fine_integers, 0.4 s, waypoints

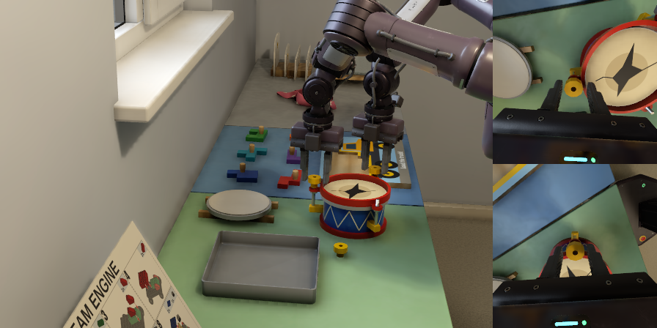R 383 -160 116, 0 0 -100, -98 18 0, 39. L 495 -44 115, 0 0 -100, -100 -3 0, 39. Base. Camera 56 1448 745, 35 -86 -36, -92 -38 1
38330,-15968,11563,20054,-24176,-79,3889,49479,-4387,11491,22584,-21822,-62,3942,0,0,0

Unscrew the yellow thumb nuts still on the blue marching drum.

38300,-15927,11520,7843,-30465,-6,3889,49503,-4462,11530,11239,-29341,-122,3942,3,1,0
